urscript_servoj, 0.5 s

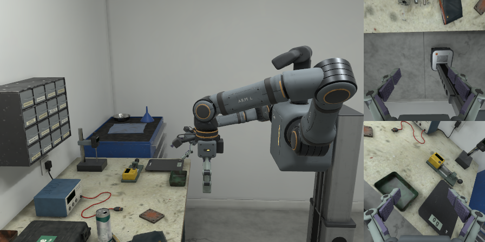R joints -12 75 97 95 -33 128, 566 -434 142, 72 28 -64, 58 -75 33, 106. L joints 0 137 117 134 -71 19, 402 336 339, 0 0 -100, 0 -100 0, 106. Torso joints 793. Camera 407 1204 767, 7 -96 -26, -100 -7 -2
servoj([-0.2045, 1.3104, 1.6870, 1.6531, -0.5676, 2.2260]) # right
rq_move(0) # right
servoj([0.0082, 2.3954, 2.0427, 2.3404, -1.2379, 0.3323]) # left
rq_move(0) # left
set_torso([0.793])

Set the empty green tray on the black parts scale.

servoj([-0.2943, 1.2497, 1.6672, 1.6829, -0.4576, 2.6200]) # right
